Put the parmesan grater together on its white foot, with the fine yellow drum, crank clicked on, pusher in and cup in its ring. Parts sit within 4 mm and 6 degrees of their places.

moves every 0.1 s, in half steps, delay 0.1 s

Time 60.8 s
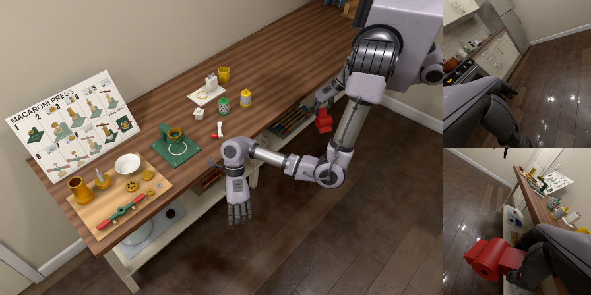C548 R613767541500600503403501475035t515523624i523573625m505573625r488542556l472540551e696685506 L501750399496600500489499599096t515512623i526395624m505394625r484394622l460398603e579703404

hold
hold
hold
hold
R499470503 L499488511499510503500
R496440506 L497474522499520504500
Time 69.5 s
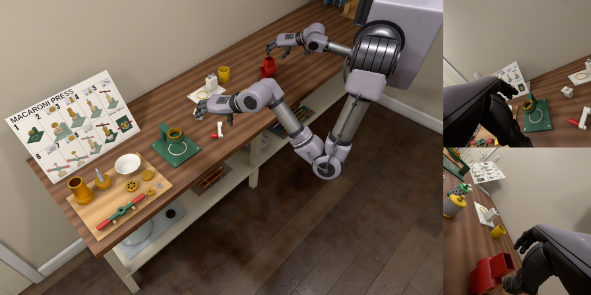C548 R560724600467590529408462511056t515511624i524583626m505583625r489540566l473538560e670701548 L489696460478596519588528461096t515512623i526395624m505394625r484394622l460398603e579704411

R504498511467520507500
R504498511467520507500
R504498511467520509500
R502498512467520509500
R502498512468520507500
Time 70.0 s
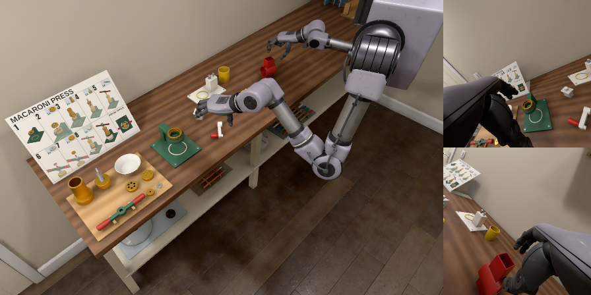C548 R561724602463592508416463539056t515511624i524583626m505583625r489540566l473538560e673698556 L489696460478596519588528461096t515512623i526395624m505394625r484394622l460398603e579704411

R503498514468520507500
R505500513467518509500
R506500511467518509500
R504500511467520509500
R504500511467520507500
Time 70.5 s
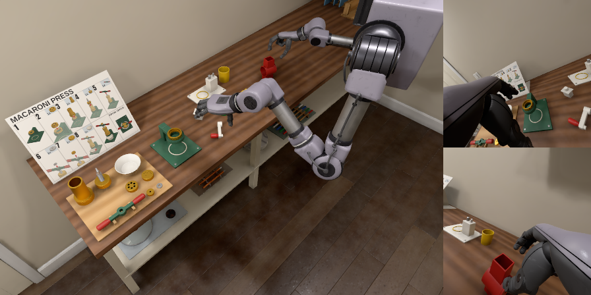C548 R562723605456589488427472562056t515511624i524583626m505583625r489540566l473538560e676694563 L489696460478596519588528461096t515512623i526395624m505394625r484394622l460398603e579704411

R504502511467520507500
R504500511467520509500
R504502511467520509500
R504502511467520507500
R503502509470518506500
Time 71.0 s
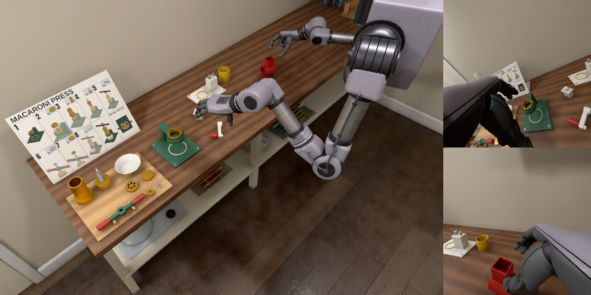C548 R562723607445579472441488580056t515511624i524583626m505583625r489540566l473538560e678690568 L489696460478596519588528461096t515512623i526395624m505394625r484394622l460398603e579704411

R500506506475514507500
R494518500483510506500
R485526494491506503500
R487522492
hold
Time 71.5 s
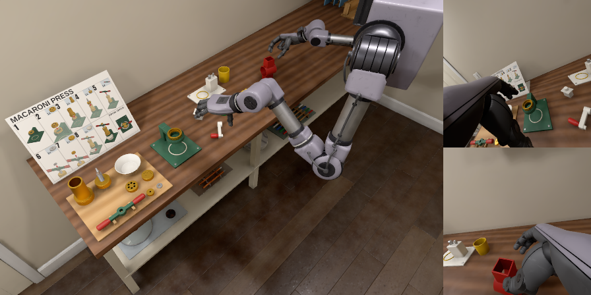C548 R560727607439571465450499586056t515511624i524583626m505583625r489540566l473538560e677691567 L489696460478596519588528461096t515512623i526395624m505394625r484394622l460398603e579704412

R500502500
hold
hold
hold
R495516498498502501500
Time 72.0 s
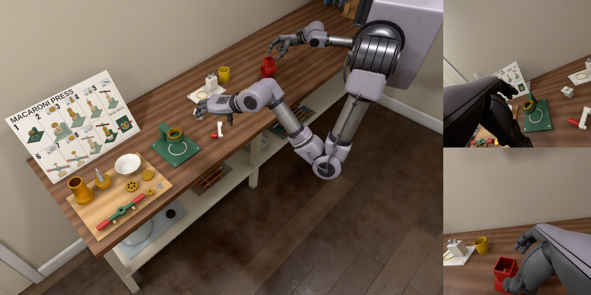C548 R560727607439571465449499586056t515511624i524583626m505583625r489540566l473538560e676692565 L489696460478596519588528461096t515512623i526395624m505394625r484394622l460398603e579704412

R489532491
R481538488
R478532486499500498500t500502500i500499500m500498500
R479526488t500501500m500499500
R483520489t500512499i500494499m500495499r500500499l500500499
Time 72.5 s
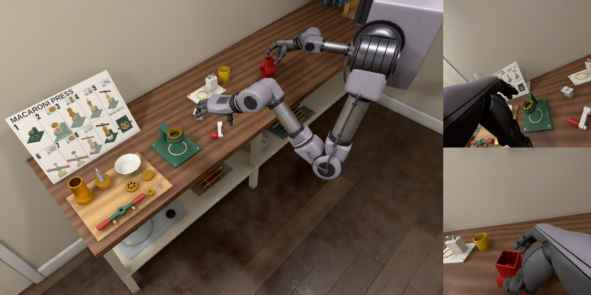C548 R556735604439571464450501587055t515512624i524582626m505582625r489540566l473538560e670697559 L489696460478596519588528461096t515512623i526395624m505394625r484394622l460398603e579704412

R490512495t500501500i500499500m500499500r500499500
Rt500501500i500499500
Rt500497500i500499500m500499500
R500498500t500501500m500499500l500500501
Rt500505500i500495500m500495500
Rt500508500i499493500m500492500
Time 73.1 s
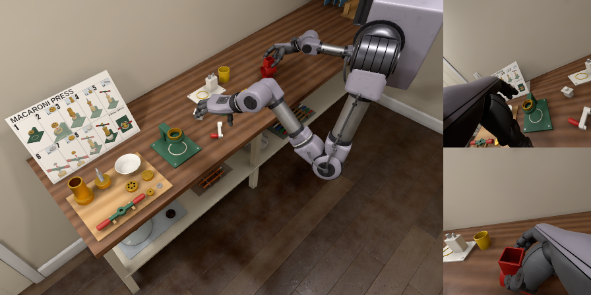C548 R554737603439571464450501587048t515516624i523578625m505579625r489540566l473538559e666700556 L489696460478596519588528461096t515512623i526395624m505394625r484394622l460398603e579704412

Rt500510500i499490500m500490500
Rt500510500i499490500m500490500
Rt500501500i500495500
Rt501517495i500493498m500494497r500501498l500500498
Rt504536486i499486495m500487494r500500497
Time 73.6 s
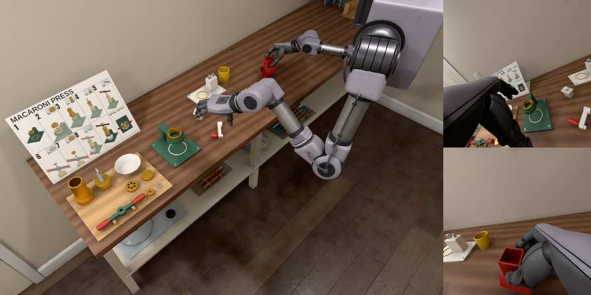C548 R554737603439571464450501587032t515522625i522569626m505569626r489540566l473538560e666700556 L489696460478596519588528461096t515512623i526395624m505394625r484394622l460398603e579704411

Rt506548477i498479492m500481491r500500497l500500497
Rt506544479i498477492m500479491r500500497
Rt506545478i498474491m500476490r500500497l500500498
Rr500500497l500500498
Rr500500497l500500498
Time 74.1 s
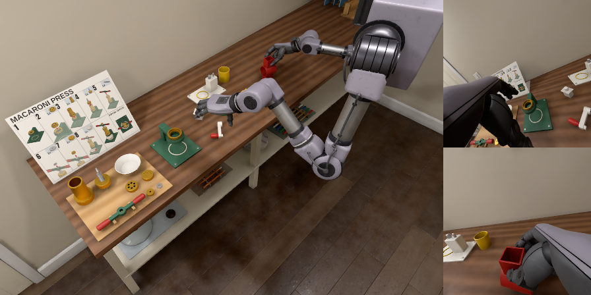C548 R554737603439571464450501587029t515525624i523570625m505570625r489540561l473538556e666700556 L489696460478596519588528461096t515512623i526395624m505394625r484394622l460398603e579704411

R500496500
R500476500i498475491r500501497l500501498
R500450500
R500426500
R500410500r500501499l500501498
